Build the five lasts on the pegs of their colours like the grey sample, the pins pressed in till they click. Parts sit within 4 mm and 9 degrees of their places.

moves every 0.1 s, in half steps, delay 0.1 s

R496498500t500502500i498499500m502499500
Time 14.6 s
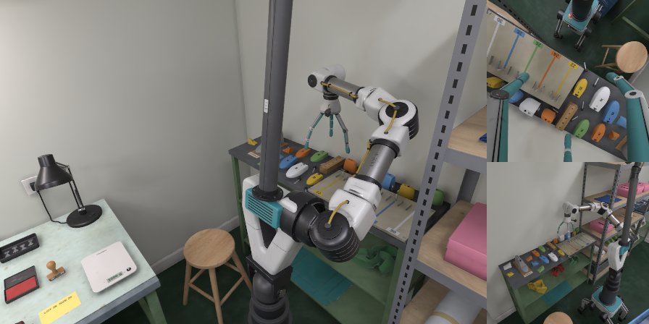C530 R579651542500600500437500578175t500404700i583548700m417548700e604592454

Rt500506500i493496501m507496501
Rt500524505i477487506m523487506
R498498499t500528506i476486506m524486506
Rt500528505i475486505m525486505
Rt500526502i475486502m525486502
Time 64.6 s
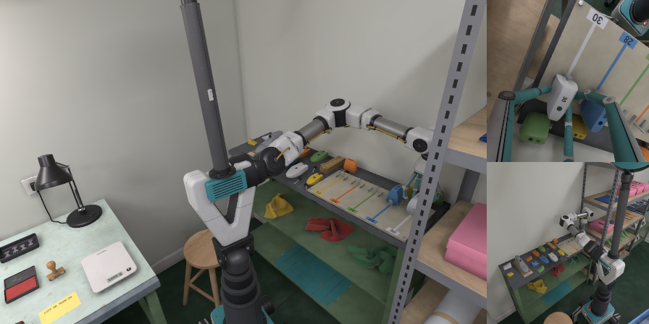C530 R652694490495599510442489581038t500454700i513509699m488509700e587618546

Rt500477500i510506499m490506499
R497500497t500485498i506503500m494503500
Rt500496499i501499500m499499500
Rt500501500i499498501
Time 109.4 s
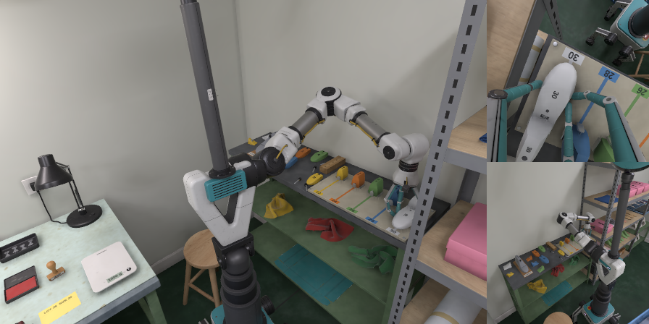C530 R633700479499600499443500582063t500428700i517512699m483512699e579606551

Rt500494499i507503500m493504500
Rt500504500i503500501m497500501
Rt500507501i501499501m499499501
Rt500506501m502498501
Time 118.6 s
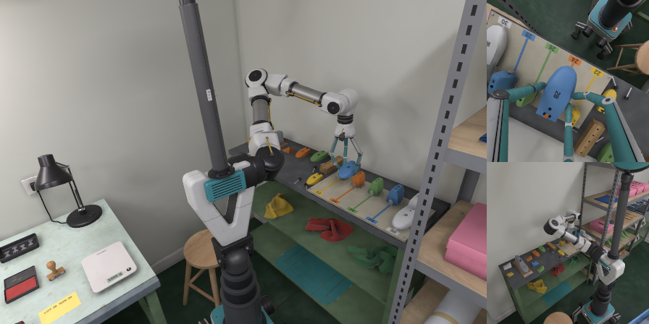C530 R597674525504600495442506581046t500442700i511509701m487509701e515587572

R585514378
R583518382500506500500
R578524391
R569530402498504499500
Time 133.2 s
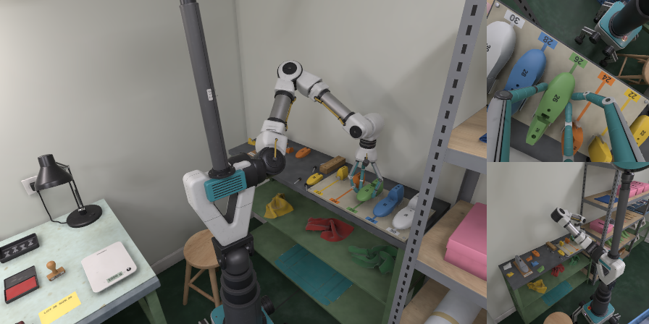C530 R608694512496600496436501576041t500446701i510508700m488508700e542580561

R498530499500502500500
R499528497
R499520497
R499510497
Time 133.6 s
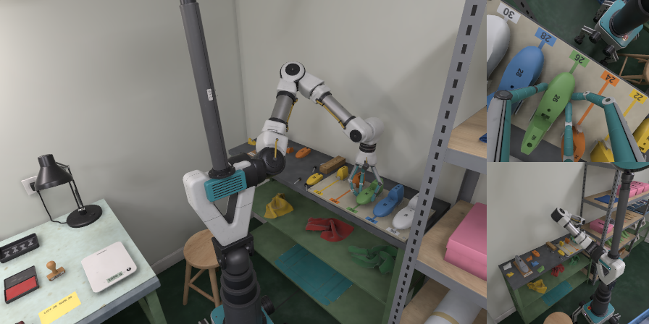C530 R608698512496600495436501577041t500446701i510508700m489509700e544581561

hold
hold
hold
Rt500493500i511507500m491505500
Rt500489500i510506499m489506499
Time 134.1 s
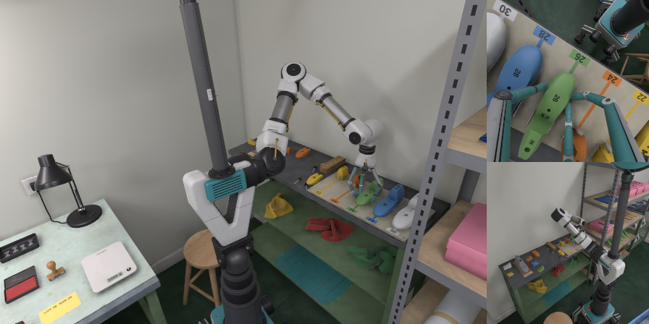C530 R608700512496600495436501577041t500446701i510508700m489509700e544582561

Rt500486500i509506499
Rt500494500i507504500m492505500
Rt500501499i503500500m498500500
Rt500504499i501498501m501498501
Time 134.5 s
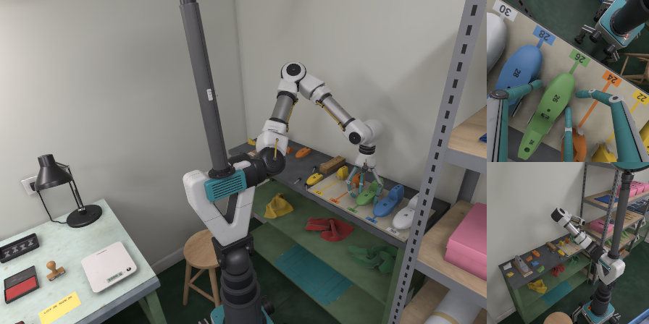C530 R608700512496600495436501577067t500435700i522515699m476515699e544582561

hold
Rm502498500
Ri500499500
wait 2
R499494497
R499486497
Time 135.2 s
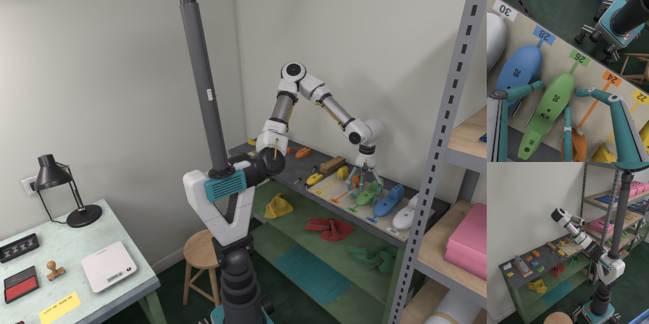C530 R608699512496600495436501577061t500438700i521512700m479512699e544581561

R497468501
R495452509
R486440531
R476438557502500501500
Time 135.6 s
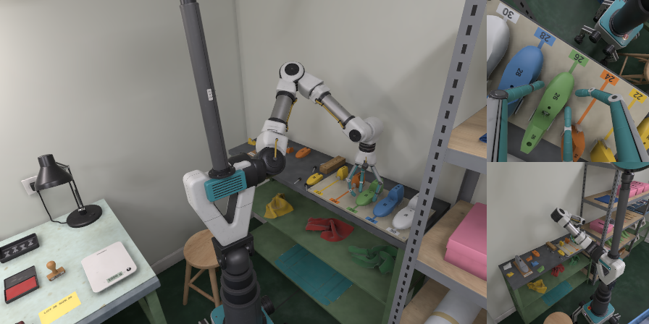C530 R607694514496600495436501577061t500438700i521512700m479512699e540581562

R465442587e412492524
R454448609
R449454622503500499500
R447460628
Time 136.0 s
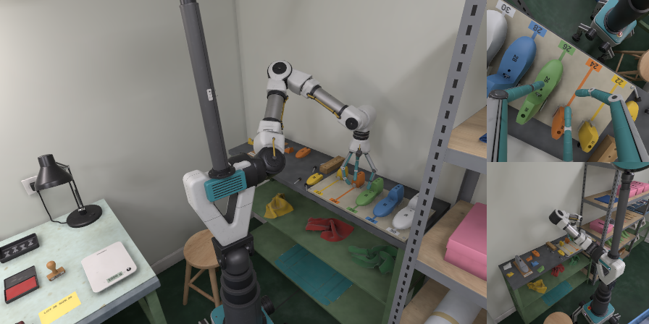C530 R601686529496600496436501577061t500438700i521512700m479512699e524580565

R446468631
R445478633503500499500
R444486635e414524519
R444492635
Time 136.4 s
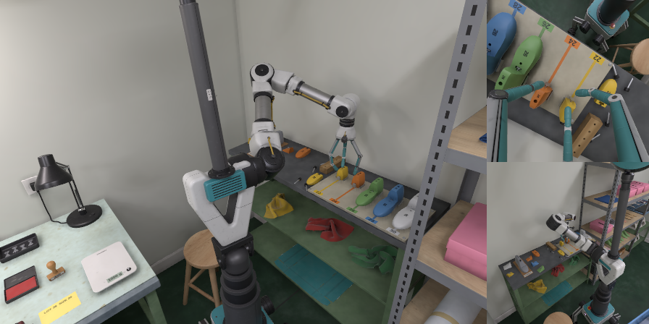C530 R593682550498600496436501577061t500438700i521512700m479512699e507583569

R444496635504500500500
R444498635
R444498637
R444498637e448534512
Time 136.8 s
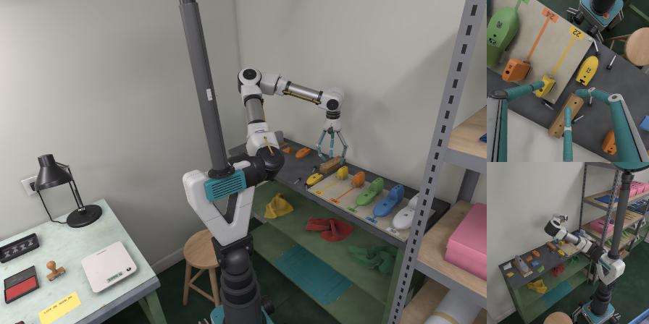C530 R586681569498600497436501577061t500438700i521512700m479512699e495588571

R444498637504500500500e458530510
R444502635
R445510633
R446524629503500499500
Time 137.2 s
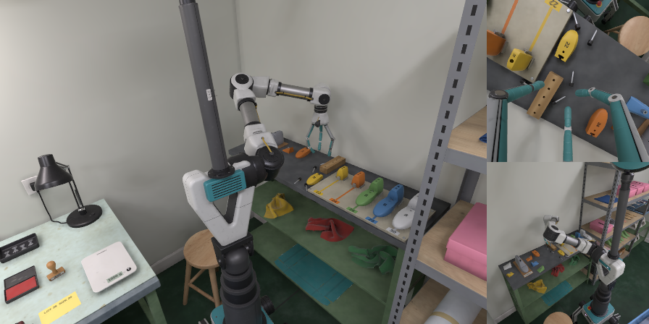C530 R576682593498600498436500577061t500438700i521512700m479512699e488593573

R447538628
R448548626503500499500
R450554620e493554523
R454554611504500500500
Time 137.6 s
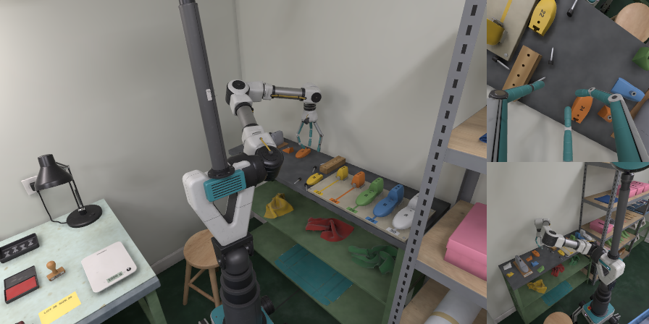C530 R569688611499600498436501577061t500438700i521512700m479512699e485601576

R462544588
R471532564
R482518536
hold
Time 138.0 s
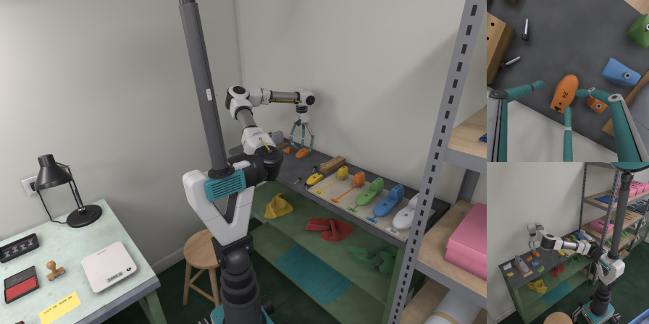C530 R563695625499600499436500577061t500438700i521512700m479512699e485607578

R496500505
hold
hold
hold
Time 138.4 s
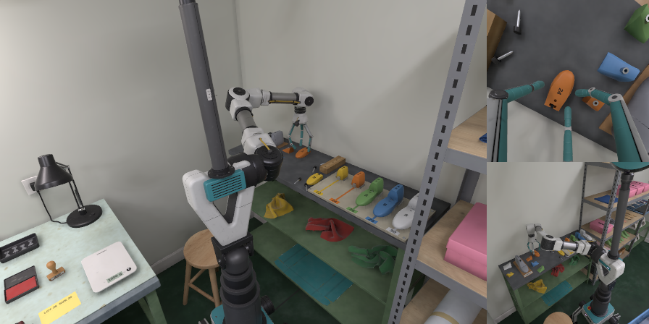C530 R563696627499600500436500577061t500438700i521512700m479512699e484607579

hold
R500502496
R500510496501502498500
R500524496
R499534497
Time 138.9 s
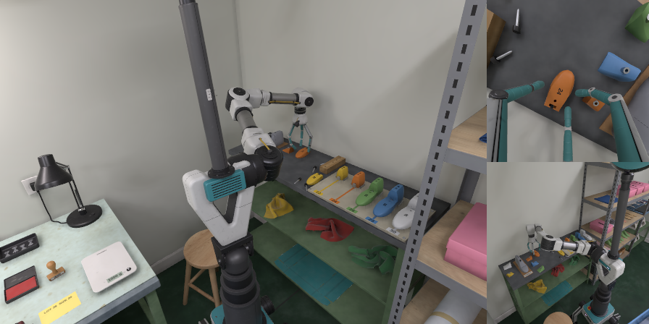C530 R563698627500600500437500578061t500438700i521512700m479512699e484608579

R499534497
R500526496
R500514496
R500506496
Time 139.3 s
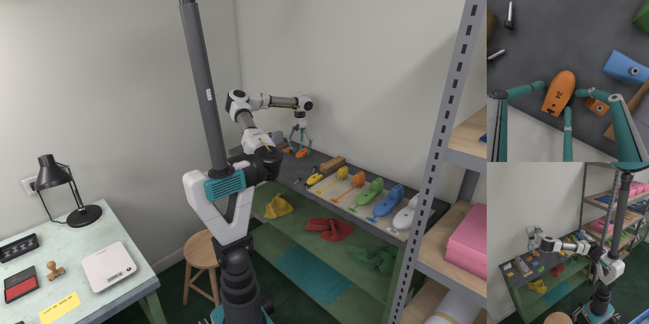C530 R563702627500600500437500578061t500438700i521512700m479512699e484610580

hold
hold
hold
hold
Rt500515500i490494500m510494500
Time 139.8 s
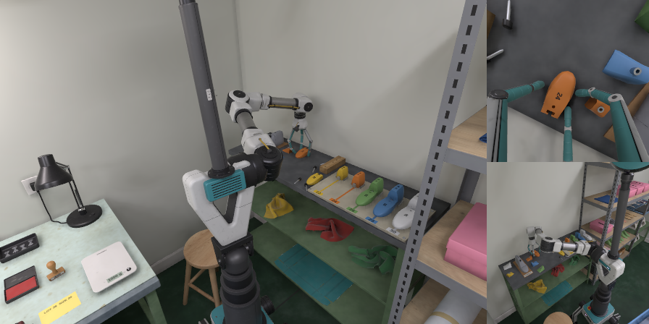C530 R563703627500600500437500578061t500438700i521512700m479512699e484610580

hold
hold
Rt500507499m507495499
Rt500512499i495496499m508493499
